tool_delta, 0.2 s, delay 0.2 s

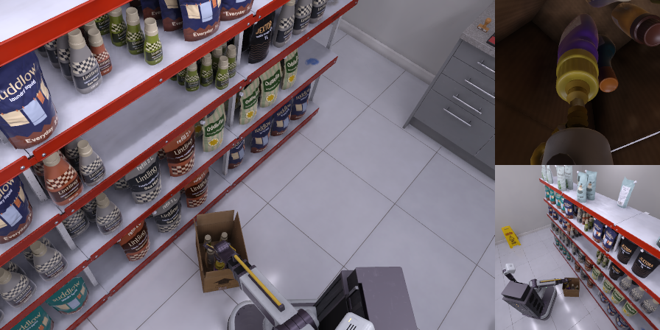R 73 2144 807, 0 100 1, 31 0 95, 0. Camera 2390, 8 83 55, 99 -10 0

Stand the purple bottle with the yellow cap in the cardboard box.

R500500521
